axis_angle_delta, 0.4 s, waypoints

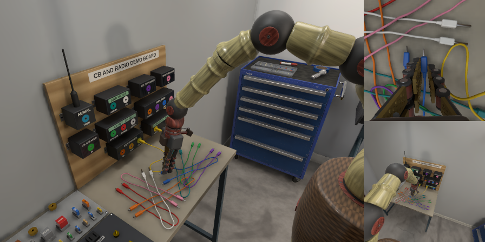R 693 193 49, 6 18 -98, 95 -31 0, 10. Camera 158 736 743, 55 -66 -52, -77 -64 1

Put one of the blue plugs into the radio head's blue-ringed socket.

position: 1.2 -11.3 7.3; rotation: -0.05 0.02 -1.00 23.3; gripper: 0.0
